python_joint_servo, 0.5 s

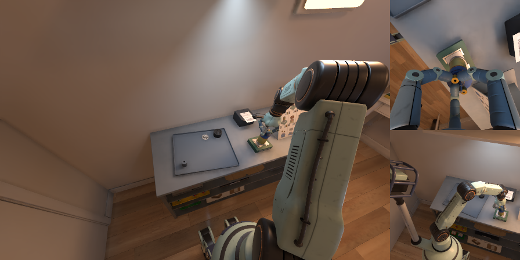R joints 40 33 90 7 50 15, 408 -352 932, 0 -1 -100, 52 -86 1, 13, tips 0 -14 131, 13 6 131, -13 7 131. Torso joints 268. Base. Camera 48 187 1515, 64 -20 -74, -30 -95 0
arm.servo_j([0.694, 0.582, 1.572, 0.116, 0.873, 0.264])
arm.gripper.move(0.013)
arm.move_thumb(0.000, -0.014, 0.131)
arm.move_index(0.013, 0.006, 0.131)
arm.move_middle(-0.013, 0.007, 0.131)
torso.move(0.268)
base.move(0.000, 0.000, 0.000)

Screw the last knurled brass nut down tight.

arm.servo_j([0.693, 0.582, 1.572, 0.113, 0.874, 0.663])
arm.gripper.move(0.000)
arm.move_thumb(0.000, -0.007, 0.127)
arm.move_index(0.001, 0.001, 0.124)
arm.move_middle(-0.002, 0.002, 0.124)
